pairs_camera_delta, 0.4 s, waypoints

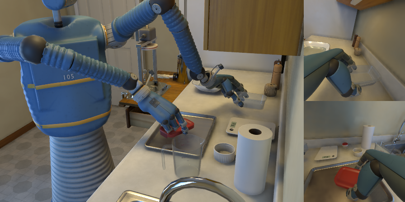R 116 121 1380, 41 66 63, 61 32 -73, 61, tips 27 16 198, 26 133 199, 11 72 102, -18 69 90. L 497 -10 1593, 67 75 1, -42 39 -82, 71, tips 26 -25 198, 41 -123 199, 12 -121 199, -19 -69 90. Camera 1653, -5 -91 -41

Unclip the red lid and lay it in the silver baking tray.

R: position x=+5 y=+22 z=+13 rotation rx=+0.0 ry=+0.2 rz=-0.3 grip=-15 thumb thumb_x=+0 thumb_y=+15 thumb_z=-1 index index_x=+2 index_y=-16 index_z=-1 middle middle_x=+0 middle_y=+0 middle_z=+0 ring ring_x=+0 ring_y=+0 ring_z=+0 | L: position x=+13 y=+10 z=+9 rotation rx=-0.7 ry=-9.7 rz=-4.9 grip=-15 thumb thumb_x=+1 thumb_y=-15 thumb_z=-1 index index_x=-1 index_y=+7 index_z=-1 middle middle_x=+0 middle_y=+6 middle_z=-1 ring ring_x=+0 ring_y=+1 ring_z=+0
